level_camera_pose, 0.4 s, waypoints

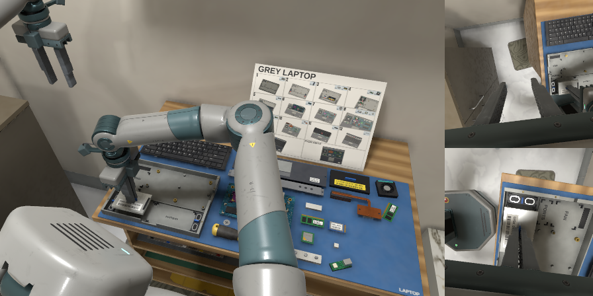R -271 809 584, 0 100 -1, 27 0 96, 3. L -455 542 796, 1 100 0, 96 -1 -27, 52. Base. Camera 1696, 0 72 70, 100 0 0
R432702396500600499527500596003 L386636449501600500596499473052 B500500500

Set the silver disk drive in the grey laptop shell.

R433703396500600499527500596000
